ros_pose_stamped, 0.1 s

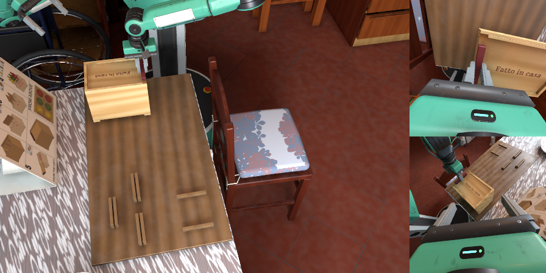R 426 -343 378, 35 68 -64, 88 -48 -2, 110. L 453 -63 188, 0 0 -100, 17 -99 0, 14. Base. Camera 1608 114 1281, -61 3 -79, 2 100 2
right_pose: {position: {x: 0.4263, y: -0.3426, z: 0.3777}, orientation: {x: -0.780, y: -0.461, z: -0.359, w: 0.223}}
right_gripper: {position: 0.1100}
left_pose: {position: {x: 0.4527, y: -0.0628, z: 0.1876}, orientation: {x: 0.996, y: 0.085, z: 0.001, w: 0.001}}
left_gripper: {position: 0.0140}
base: {forward: 0.0000, left: 0.0000, turn_left: 0.000}

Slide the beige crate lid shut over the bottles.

right_pose: {position: {x: 0.4265, y: -0.3431, z: 0.3774}, orientation: {x: -0.780, y: -0.462, z: -0.359, w: 0.222}}
left_pose: {position: {x: 0.4529, y: -0.0641, z: 0.1868}, orientation: {x: 0.996, y: 0.085, z: -0.001, w: 0.007}}
left_gripper: {position: 0.0270}
